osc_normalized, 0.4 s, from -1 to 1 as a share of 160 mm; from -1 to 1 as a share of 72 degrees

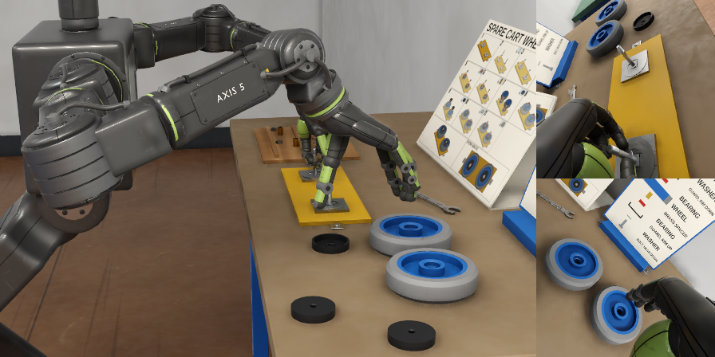R 418 -376 128, 0 -1 -100, 97 25 0, 96, tips 15 -12 123, 21 106 124, 4 106 125, -13 107 122, -28 104 102. L 427 99 18, 0 -2 -100, -38 93 -2, 3, tips 18 -33 106, 19 -58 108, 7 -45 65, -10 -42 58, -21 -41 53. Base. Camera 200 -1458 508, 8 95 -31, 100 -9 -2

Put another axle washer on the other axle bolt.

[0.000, 0.000, 0.000, 0.000, 0.000, 0.000, -1.00, 0.000, 0.000, 0.000, 0.000, 0.000, 0.000, 0.000, 0.000, 0.000, 0.000, 0.000, 0.000, 0.000, 0.000, 0.000, 0.000, -0.002, -0.054, 0.000, 0.000, 0.000, 1.00, 0.000, 0.000, 0.000, 0.000, 0.000, 0.000, 0.000, 0.000, 0.000, 0.000, 0.000, 0.000, 0.000, 0.000, 0.000, 0.000, 0.000, 0.000]
